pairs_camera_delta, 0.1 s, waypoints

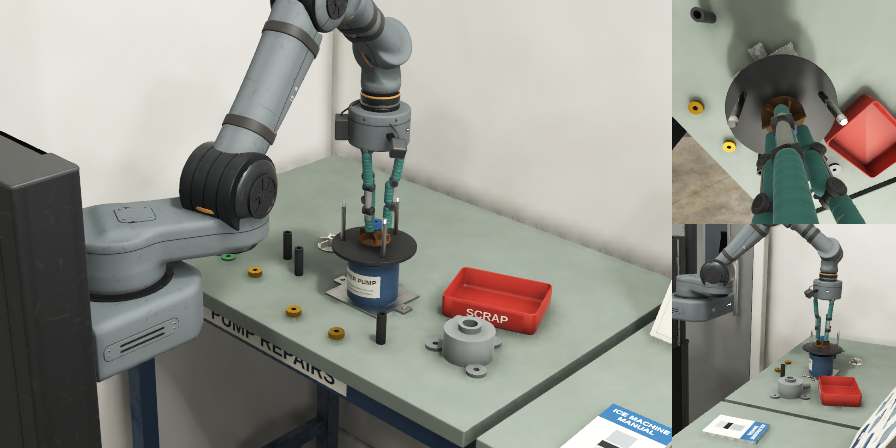R 66 -7 1864, -2 91 41, 50 -35 80, 23. Base. Camera 912, 2 -91 -42

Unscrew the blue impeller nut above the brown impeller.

position x=-1 y=+0 z=-1 rotation rx=+1.4 ry=-38.9 rz=-17.5 grip=-10 | base forward=+0 left=-1 turn_left=+0.0
